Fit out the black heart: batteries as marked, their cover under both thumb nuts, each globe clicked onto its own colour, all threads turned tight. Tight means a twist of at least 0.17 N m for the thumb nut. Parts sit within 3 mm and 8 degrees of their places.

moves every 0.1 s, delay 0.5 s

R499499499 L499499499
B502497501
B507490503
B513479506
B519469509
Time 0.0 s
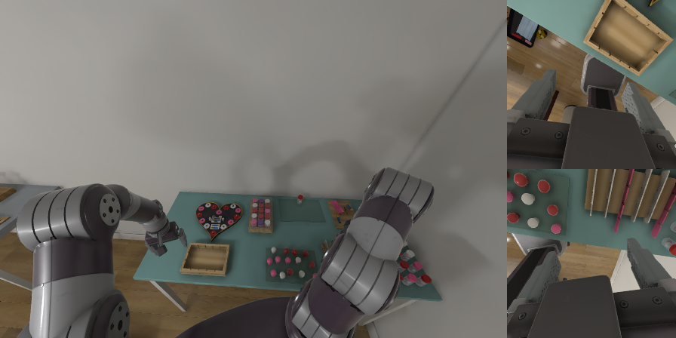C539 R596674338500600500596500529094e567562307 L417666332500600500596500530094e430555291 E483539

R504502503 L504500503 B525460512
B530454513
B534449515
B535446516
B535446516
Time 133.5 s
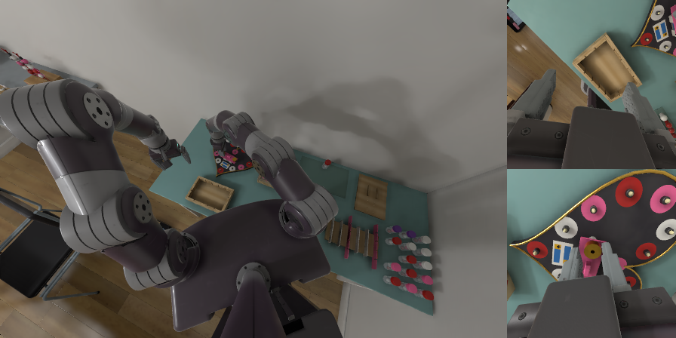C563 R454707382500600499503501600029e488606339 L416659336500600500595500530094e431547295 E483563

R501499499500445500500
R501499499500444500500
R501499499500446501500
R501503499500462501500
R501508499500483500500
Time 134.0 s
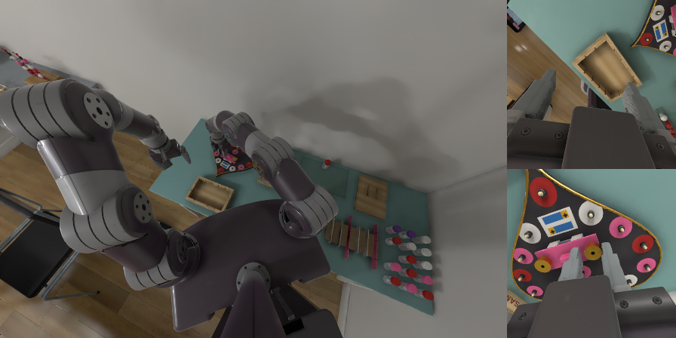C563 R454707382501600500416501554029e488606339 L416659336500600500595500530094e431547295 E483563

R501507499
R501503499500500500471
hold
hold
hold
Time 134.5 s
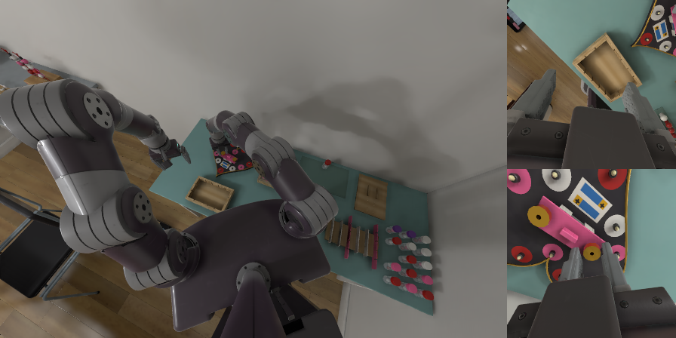C563 R454708382500600500406500465029e488606339 L416659337500600500595500530094e431547296 E483563

R501499499501501501500
R501500499501517500500
R501501499500539500500
R501501499500551500500
R501501499500555500500
R502501499500556500500
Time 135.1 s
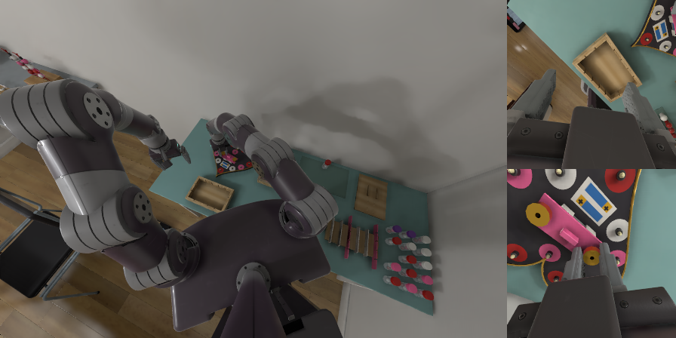C563 R454710382501600500408501461023e487609340 L416659336500600500595500530094e431547295 E483563

R502501499500556500500
R502501499500555499500
R502501499500555499500
R502501499499556500500
R503501498499557500500
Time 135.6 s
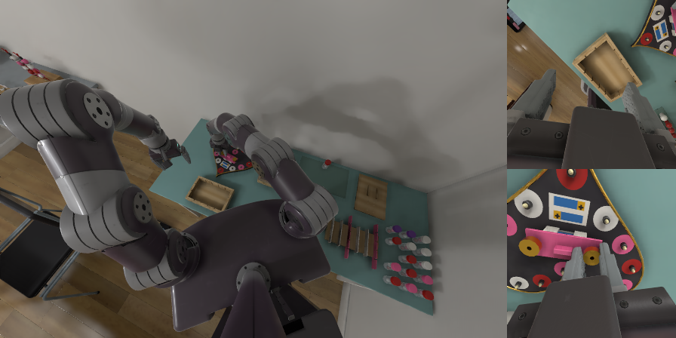C563 R454710382500600501404500527023e488608340 L416659337500600500595500530094e431547296 E483563

R503501498500556499500
R503501498500555499500
R502501497500556500500
R501501497500556500500
R501501498499556500500
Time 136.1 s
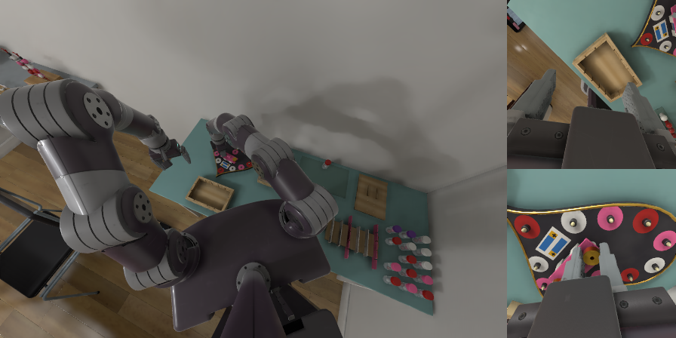C563 R454710382500600500474500596023e488609340 L416659337500600500595500530094e431547296 E483563

R501501498499556500500
R501499499500479500500
hold
R501498500501480500500
hold
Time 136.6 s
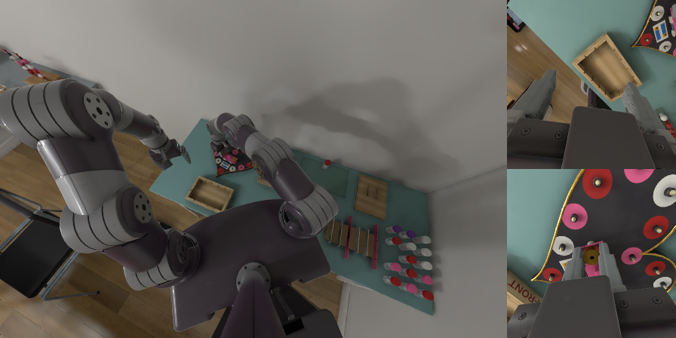C563 R454710382500600500569500573022e488609340 L416659336500600500595500530094e431547295 E483563

hold
R501500500500509500500
R501501500500517500500
R501501499500519500500
R501501498500517500500
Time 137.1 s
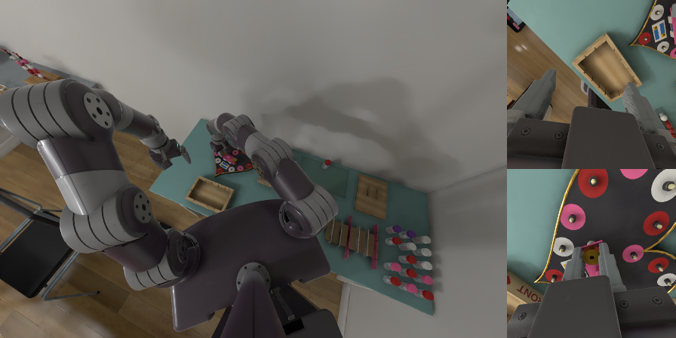C563 R454710382500600500570500572022e488609340 L416659336500600500595500530094e431547295 E483563

R501501498500511500500
hold
hold
R501501498500501500510 L508505500500501500460
R501500498500501500506 L516511501500501500460
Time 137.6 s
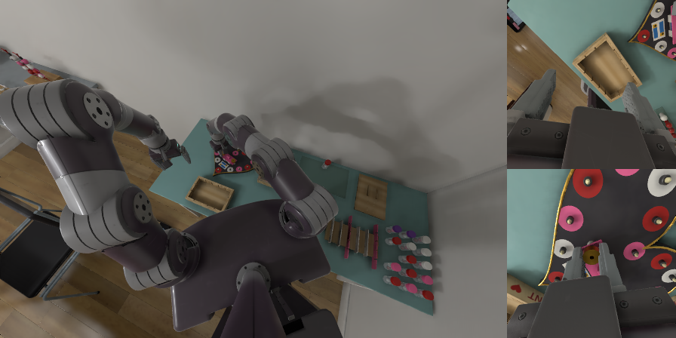C563 R454710382500600500581500558022e488609340 L416659337500600500595500530094e431547296 E483563

R501490499 L525519502500502500460
R502477499 L532525502500503500485
R507466498500502500500 L538529503501504500500
R514462496500504500500 L540530503501504500500
R529466491500508500500 L540531503501503500500
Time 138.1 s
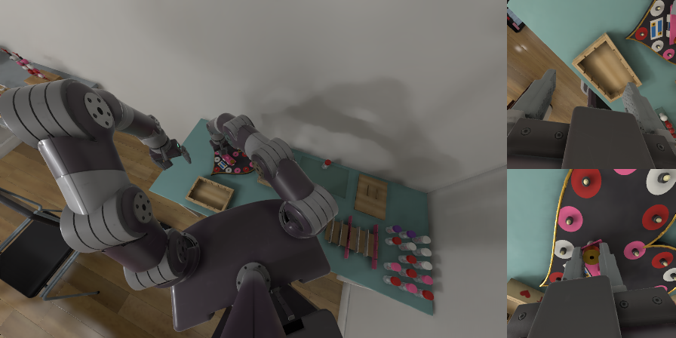C563 R454710382500600500586500551033e488609340 L418660337500600500595500530086e431547296 E483563

R543472486500511500500 L540531503501503499500
R551479484499513499500 L538529504501504499500
R554484483499513499500 L535527503
R556488482499513499500 L527521502500502499500
R555489482500513499500 L518514502501502499500
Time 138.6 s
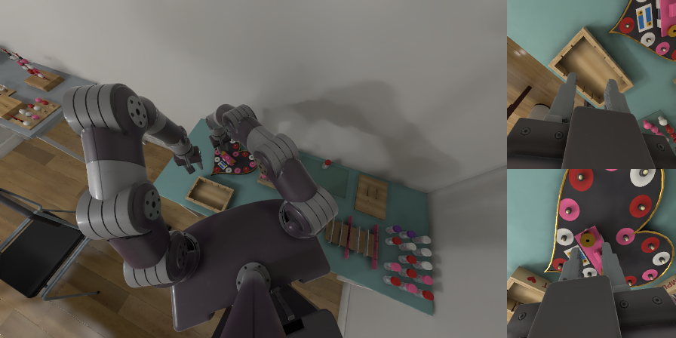C563 R457698381500600501588500548028e489596339 L434673339499600500597501525041e439555305 E483563

R555489482500513499500 L509507500
R555489482499513499500 L503501499
R555489482499513499500 L500499499500500500500
R554489483500513499500 L500499499
R555489482500513499500
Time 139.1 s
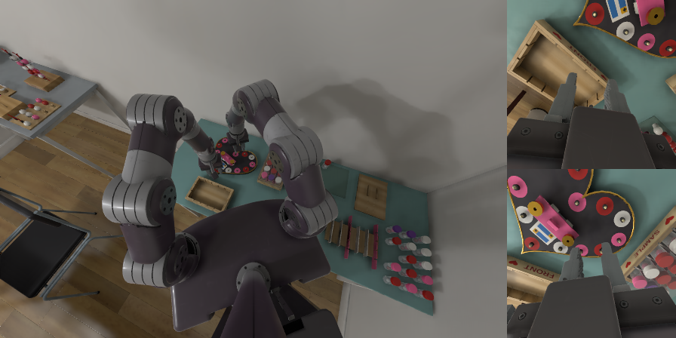C563 R482688374500600501596500527028e503575336 L452688341500600499598500520041e451567314 E483563

R555489482499513499500
R554490482499513499500
R554490482500513499500
R555489483500513499500
R555489483499513499500
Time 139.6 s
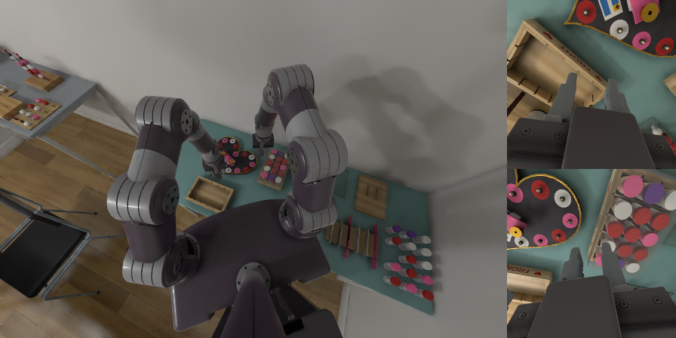C563 R511682365500600501600500504028e520564333 L454690341500600500598500519041e452569315 E483563

R552490483499512499500
R548490484500512499500
R539492487500510499500
R527494490500506499500
R514497495499503499500
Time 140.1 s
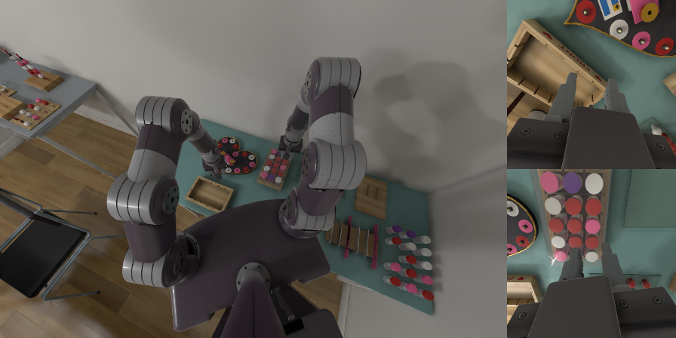C563 R540677357499600501598501480028e539556327 L454690341500600500598500519041e452569315 E483563

hold
R500499499500500499500
hold
hold
hold
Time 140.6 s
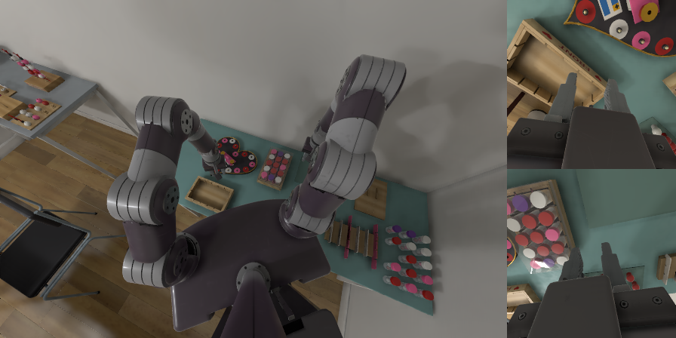C563 R563673350499600501592501462028e552553321 L454690342500600500598500519041e452569315 E483563

hold
R499499499
R498499498 L499499498
hold
hold
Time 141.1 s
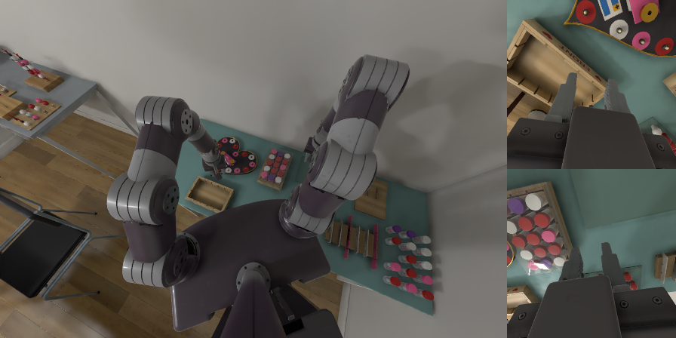C563 R564673350500600500592500461028e552553320 L454690342500600500598500519041e452569315 E483563

hold
B500500498
B499501493
B498502485
B497504477
B496505469
B496506462
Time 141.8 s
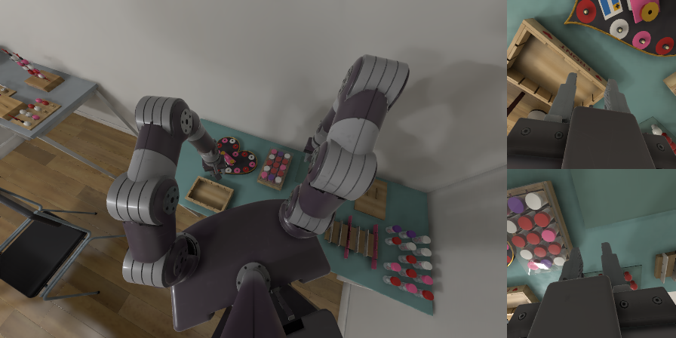C563 R564673350500600500592500461028e552553320 L454690341500600500598500519041e452569315 E483563

L499499499 B495507454
B494508447
B493509442
B493510436
B492511432
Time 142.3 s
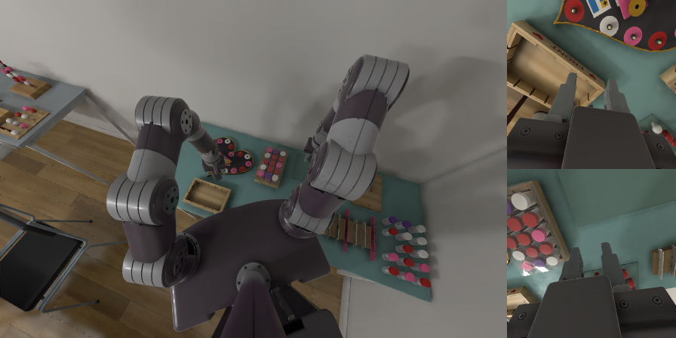C563 R564673350500600500592500461028e552553320 L454690341500600500598500519041e452569314 E483563

B492512427
B491512423
B491513420
B491513418
B491513417
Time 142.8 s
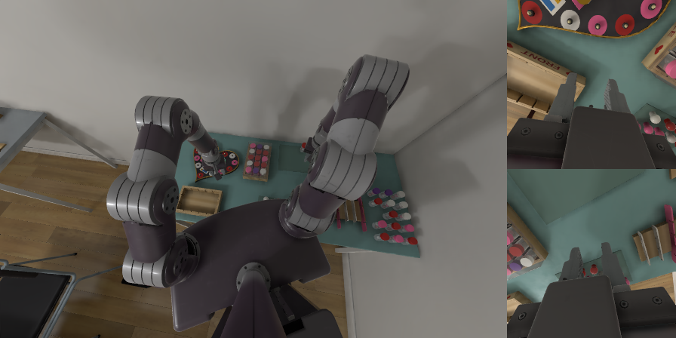C563 R564673350500600500592500461028e552553320 L454690341500600500598500519041e452569315 E483563

B491513416
B491514416
B491514417
R499498499 B491513419
B491512421
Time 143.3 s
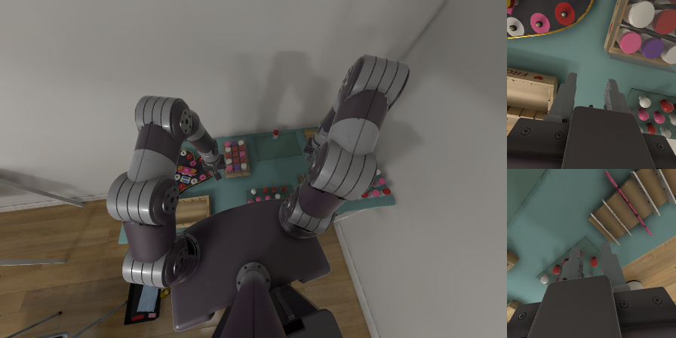C563 R564673350500600500592500461028e552553320 L454690341500600500598500519041e452569315 E483563

B491512425
B492511428
B492511432
B493510438
B494509444
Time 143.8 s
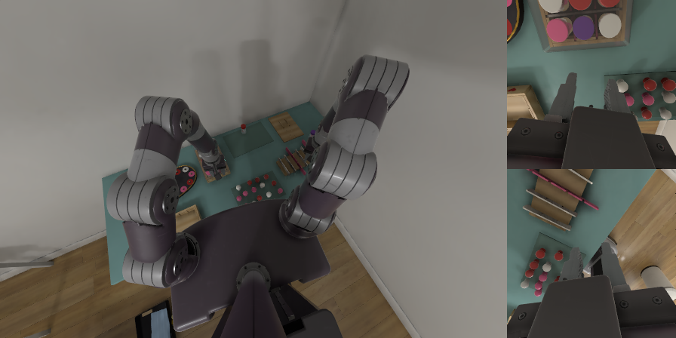C563 R564673350500600500592500461028e552553320 L454690341500600500598500519041e452569315 E483563

B495508451
B495507457
B495505465
B496504471
B498503479
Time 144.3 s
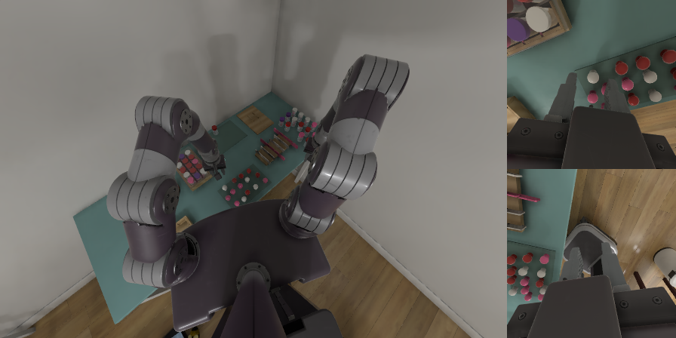C563 R564673350500600500592500461028e552553320 L454690341500600500598500519041e452569315 E483563

B499502488
hold
hold
hold
hold
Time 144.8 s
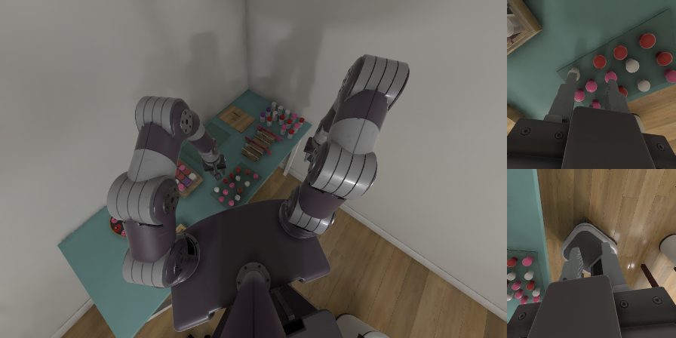C563 R564673350500600500592500461028e552553320 L454690341500600500598500519041e452569315 E483563

L500500498500502500500
L500503499500514500500
L501507499500528500500
L502509499500535500500
L502510499500536500500
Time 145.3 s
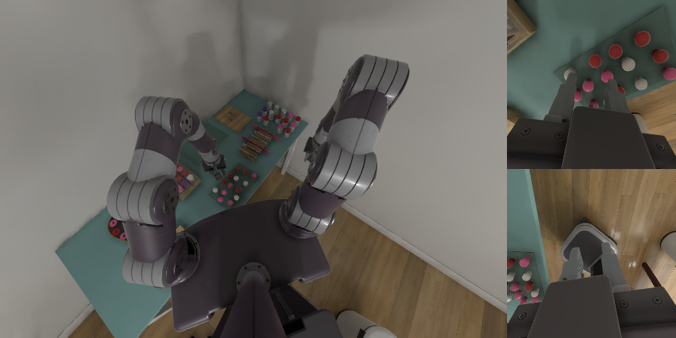C563 R564673350500600500592500461028e552553320 L454690341500600500598500519041e452569315 E483563

L502510498500535500500
L502509498501535500500
L502509499501536500500
L501509499500536500500
L500509499500535500500
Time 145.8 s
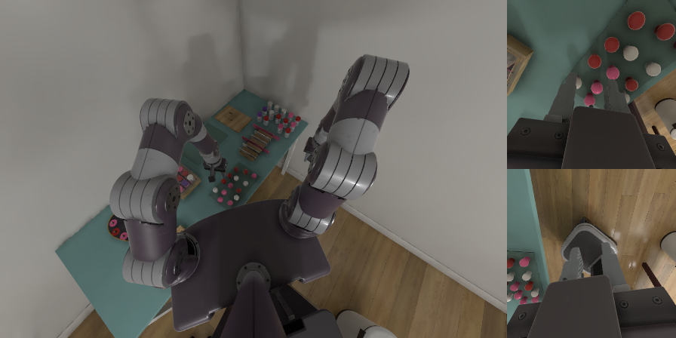C563 R564673350500600500592500461028e552553320 L455694341500600500598500478041e453571316 E483563

L500510498500535500500
L500510499500536500500
L500510499500534499500
L499511498500522499500
L499511499501510500500
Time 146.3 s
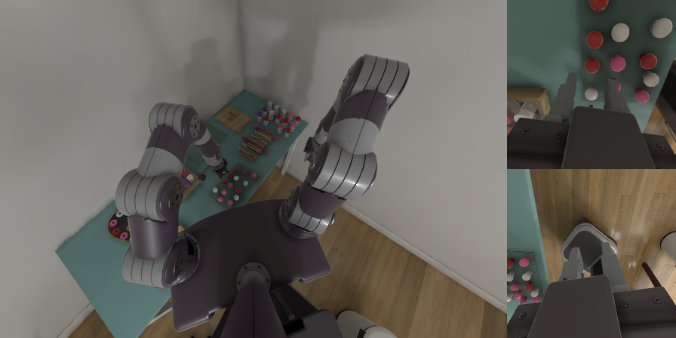C563 R564673350500600500592500461028e552553320 L456699341500600500563500423041e454576318 E483563

L499508499
hold
hold
hold
L500509499
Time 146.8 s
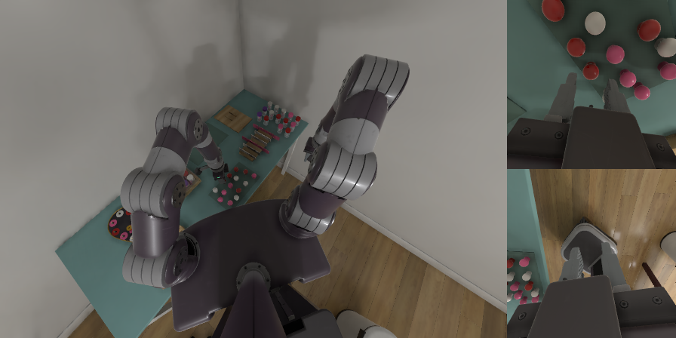C563 R564673350500600500592500461028e552553320 L456705341500600499515499401041e454581320 E483563

L500519499
L500522499
L500519498
L499512498
hold
hold
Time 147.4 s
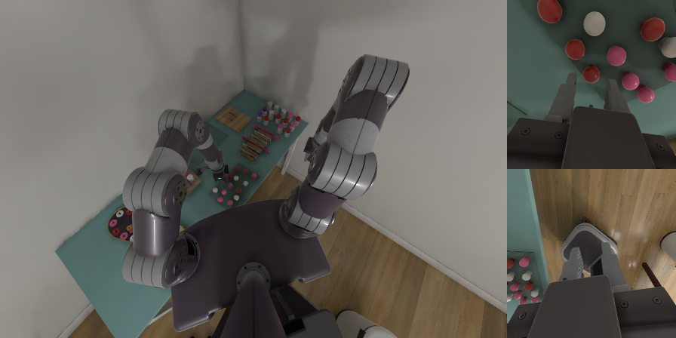C563 R564673350500600500592500461028e552553320 L456708341500600500514500401041e454584321 E483563

hold
L500499499500500500460
hold
hold
hold
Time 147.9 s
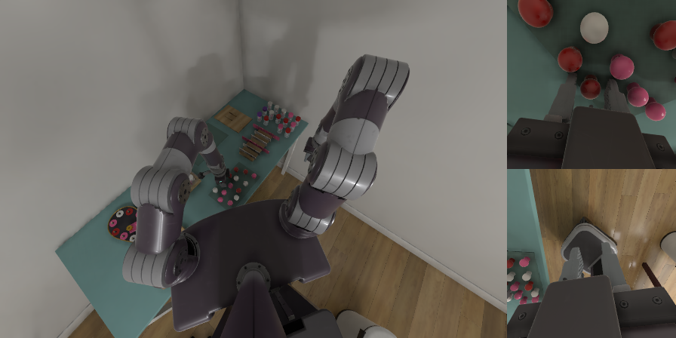C563 R564673350500600500592500461028e552553320 L456717341500600500514500401041e455592323 E483563

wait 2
L499490499
L499479499
L497467497500497500500
L492460492500494500500
L481463482500490500500
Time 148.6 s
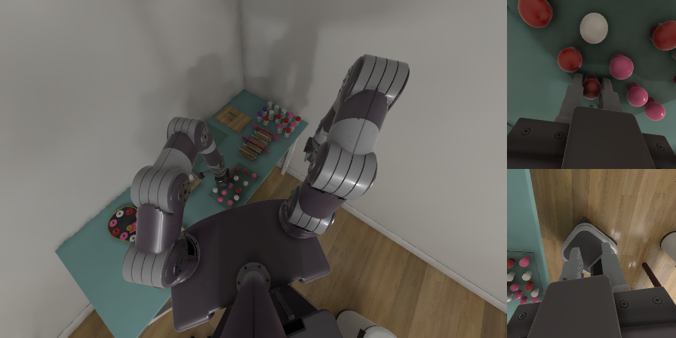C563 R564673350500600500592500461028e552553320 L456716341500600500514500401025e455592323 E483563

L471471473499486500500
L463482467499484500500
L460491464499483500500
L459496464500483500500
L459499463499484500500
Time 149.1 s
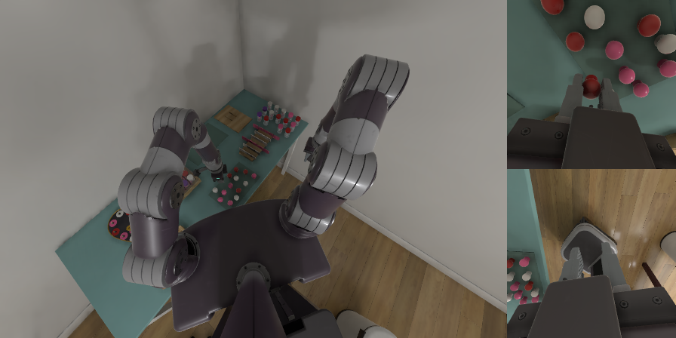C563 R564673350500600500592500461028e552553320 L454702339500600501520501402025e453580319 E483563

L460500462499484500500
L460500462500484500500
L460500462500483500500
L460500463500483501500
L459500462499484501500
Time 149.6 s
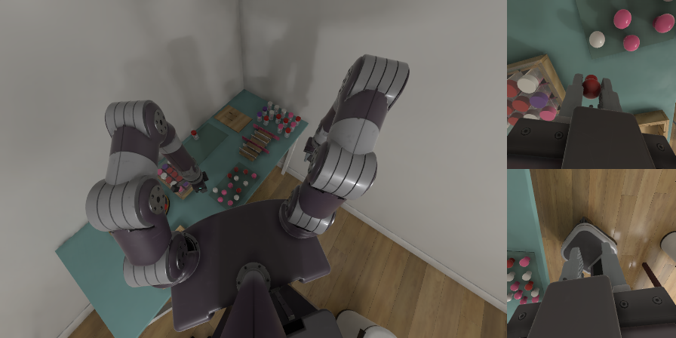C563 R564673350500600500592500461028e552553320 L434695322500600500548500412025e438569312 E483563

L459500463499484501500
L460500463500483501500
L460500463500483501500
L460500463499484501500
L460500463499484500500
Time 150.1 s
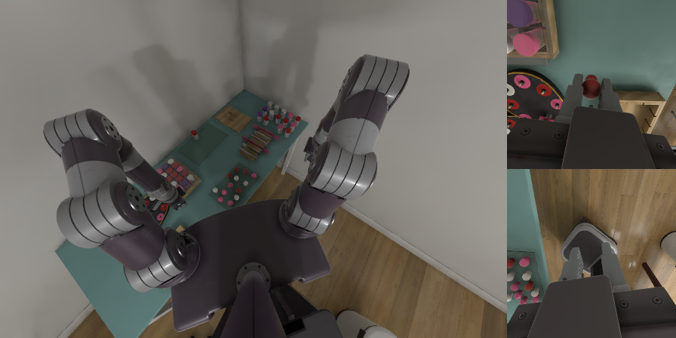C563 R564673350500600500592500461028e552553320 L414695302501600501572500430025e416568303 E483563

L460501463499484500500
L461504464499484501500
L463509468499484501500
L468514472500486501500
L479518482500490501500
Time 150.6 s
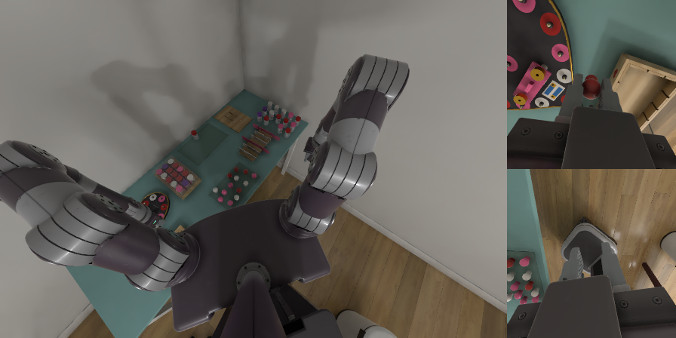C563 R564673350500600500592500461028e552553321 L392695283501600501589500455025e395568284 E483563

L491518492500494501500
L497511497500497500500
L500504499
hold
hold
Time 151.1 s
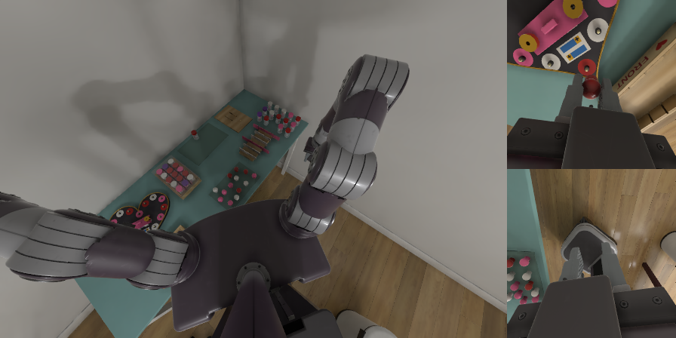C563 R564673350500600500592500461028e553553321 L374700266500600500598500481025e383573266 E483563

hold
hold
hold
L501499500
hold
hold
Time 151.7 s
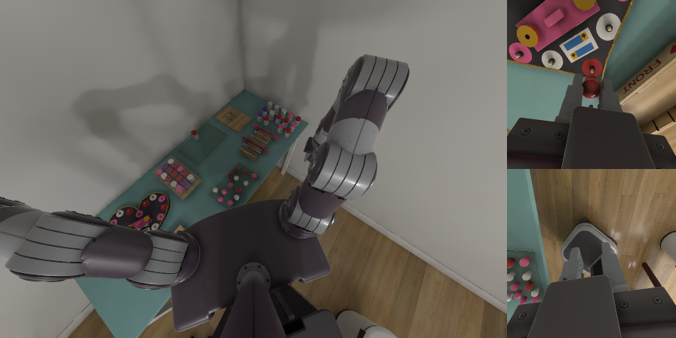C563 R564673350500600500592500461028e552553321 L373704265500600500599500484025e380578264 E483563

hold
L501507500
L501514500
L501515500
L501513500
L501511500
L501510499
L501509499
L501508499
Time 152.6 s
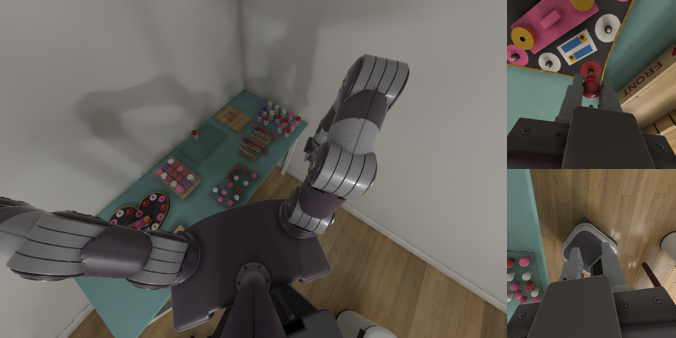C563 R564673350500600500592500461028e552553321 L373707265501600500599499484025e378581265 E483563

L501509500
L501511499
hold
L501510499
L501505499
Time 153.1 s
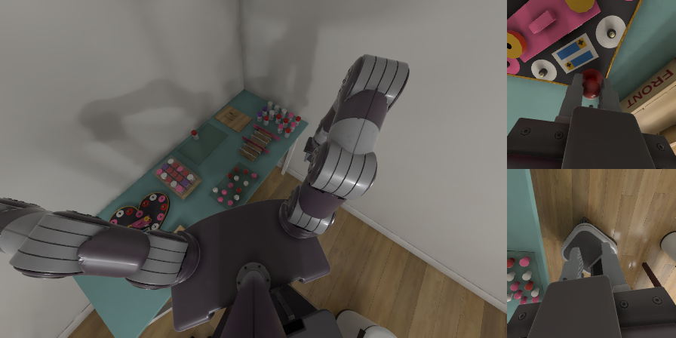C563 R564673350500600500592500461028e552553321 L373713265500600500599500484025e377587265 E483563

L501500499
L501499499
hold
hold
hold
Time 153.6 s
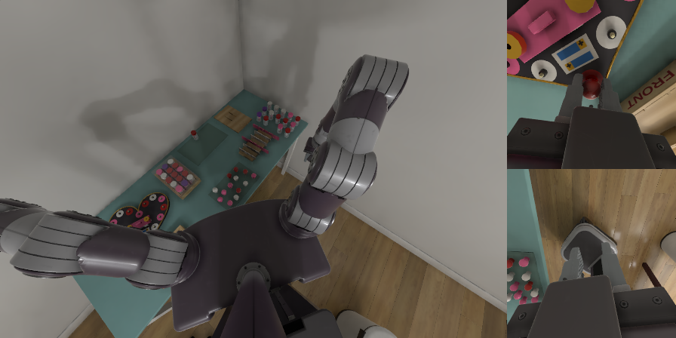C563 R564673350500600500592500461028e551553321 L372714265500600500599500484025e375587265 E483563

hold
L501498499500500500511
hold
hold
L500499500
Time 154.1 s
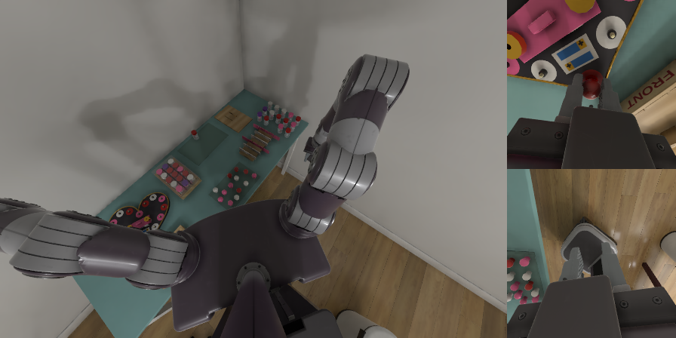C563 R564672350500600500592500461028e552553321 L373713265500600500599500484025e377587265 E483563

L500494500
L500484500
L503473502500499500500
L509465506500497500500
L520466515500494500504
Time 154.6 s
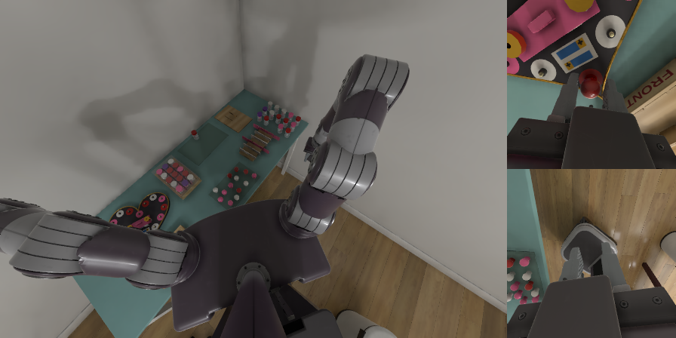C563 R564672350500600500592500461028e552553321 L373713265500600500599500484036e377587265 E483563

L532474526500491500500
Re500500499 L540484533500489499500e524484536
L544492536500489499500
L544497537501489499500
L544500536501489499500
